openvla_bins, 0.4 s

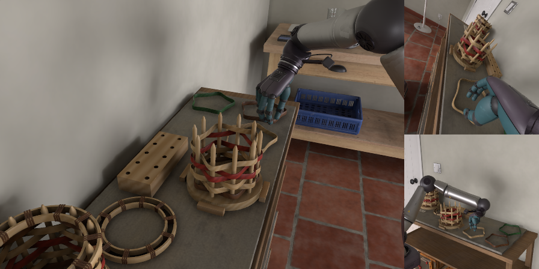R 203 -50 938, -1 86 52, -78 31 -54, 24, tips 15 27 125, 24 66 125, 6 67 125, -10 40 66, -21 39 60. Base. Camera 525, 1 -86 -52

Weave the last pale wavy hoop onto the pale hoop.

130 141 142 128 127 128 64 128 128 128 128 128 128 128 128 128 128 128 128 128 128 128 128 128 128
